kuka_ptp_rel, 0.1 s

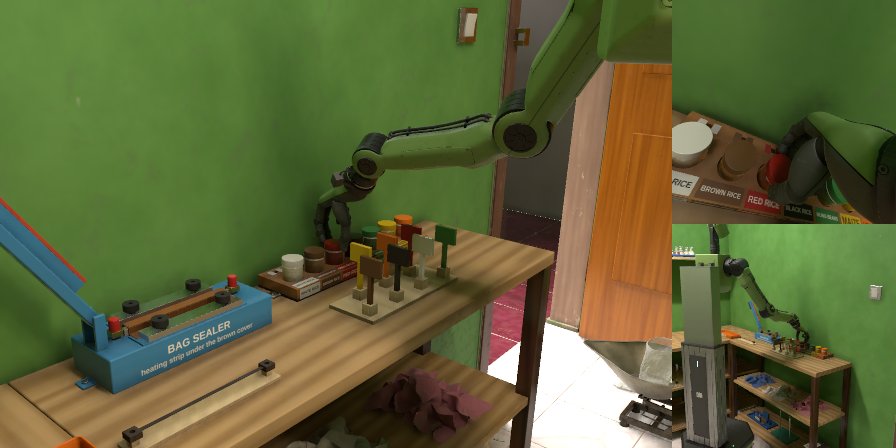R joints 19 23 57 -47 38, 550 -430 872, 0 0 -100, 76 -65 0, 46, tips 14 15 125, 24 76 126, 6 76 126, -11 43 56. Torso joints 894. Base. Camera 222 816 1320, 24 -92 -30, -97 -26 1

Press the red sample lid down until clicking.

PTP_REL {A1 -0.25, A2 0.11, A3 0.74, A4 -0.50, A5 0.12}
GRIP(47.3)
SET_ring({ring_x 0.0, ring_y -1.3, ring_z 1.4})
